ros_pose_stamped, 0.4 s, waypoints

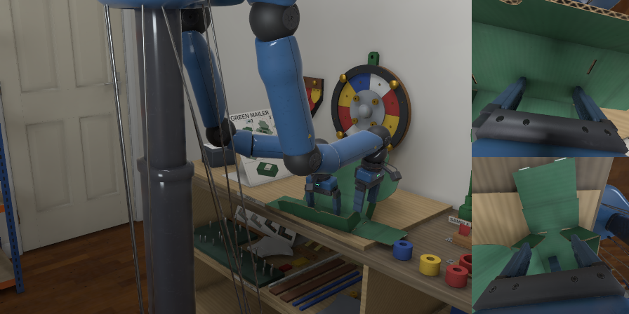R 495 -124 100, 0 14 -99, -95 -29 -4, 79. L 460 29 35, 21 7 -98, -30 95 0, 93. Base. Camera -583 -1170 685, 48 83 -29, 86 -50 0
right_pose: {position: {x: 0.4952, y: -0.1235, z: 0.0999}, orientation: {x: -0.803, y: 0.591, z: 0.041, w: 0.056}}
right_gripper: {position: 0.0786}
left_pose: {position: {x: 0.4602, y: 0.0291, z: 0.0353}, orientation: {x: -0.151, y: 0.982, z: 0.017, w: 0.109}}
left_gripper: {position: 0.0930}
base: {forward: 0.0000, left: 0.0000, turn_left: 0.000}

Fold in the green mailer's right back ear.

right_pose: {position: {x: 0.4918, y: -0.1254, z: 0.0822}, orientation: {x: -0.803, y: 0.591, z: 0.041, w: 0.057}}
right_gripper: {position: 0.0348}
left_pose: {position: {x: 0.4595, y: 0.0302, z: 0.0224}, orientation: {x: -0.147, y: 0.983, z: 0.022, w: 0.104}}
left_gripper: {position: 0.0940}
base: {forward: -0.0002, left: 0.0000, turn_left: 0.000}
